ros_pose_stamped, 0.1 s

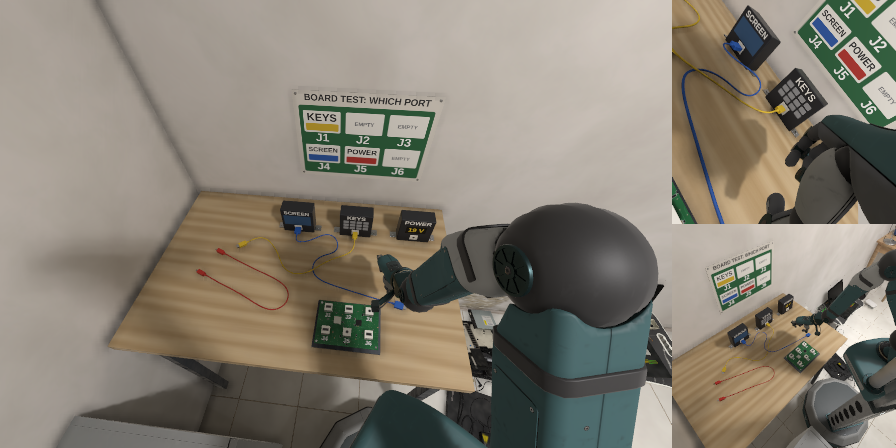R 387 344 67, 13 5 -99, 65 75 12, 22, tips 16 21 107, 17 72 108, 6 44 74. Base. Head 38 51. Camera 0 220 783, 50 39 -77, 61 -79 0
pose: {position: {x: 0.3874, y: 0.3444, z: 0.0669}, orientation: {x: 0.349, y: 0.935, z: 0.044, w: 0.051}}
gripper: {position: 0.0219}
thumb: {thumb_x: 0.0163, thumb_y: 0.0210, thumb_z: 0.1066}
index: {index_x: 0.0166, index_y: 0.0722, index_z: 0.1080}
middle: {middle_x: 0.0057, middle_y: 0.0436, middle_z: 0.0739}
base: {forward: 0.0000, left: 0.0000, turn_left: 0.000}
head: {pan: 0.662, tilt: 0.883}

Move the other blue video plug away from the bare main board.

pose: {position: {x: 0.3869, y: 0.2830, z: 0.0527}, orientation: {x: 0.471, y: 0.881, z: 0.037, w: -0.020}}
gripper: {position: 0.0220}
thumb: {thumb_x: 0.0162, thumb_y: 0.0208, thumb_z: 0.1065}
index: {index_x: 0.0160, index_y: 0.0723, index_z: 0.1078}
middle: {middle_x: 0.0057, middle_y: 0.0436, middle_z: 0.0740}
